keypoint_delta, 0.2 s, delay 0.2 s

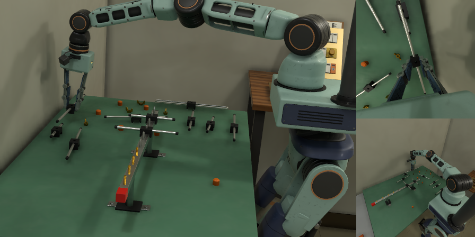R -310 592 1781, -10 99 4, -99 -11 12, 26. Base. Camera 658, 3 33 94, 100 -8 0

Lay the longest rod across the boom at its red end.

R508492477476497503525503499
